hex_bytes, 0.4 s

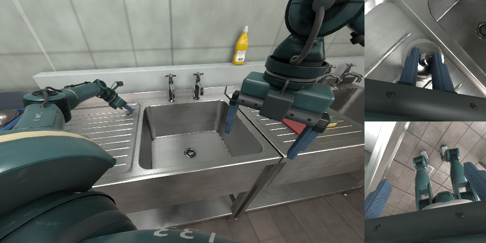R 155 199 197, 0 100 0, 82 0 -58, 110. L -311 441 680, 41 83 39, 69 -1 -72, 19. Camera 1379, 0 62 79, 100 0 0

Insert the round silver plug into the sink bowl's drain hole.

8008008008008008000009578EB6E6800800800FFF
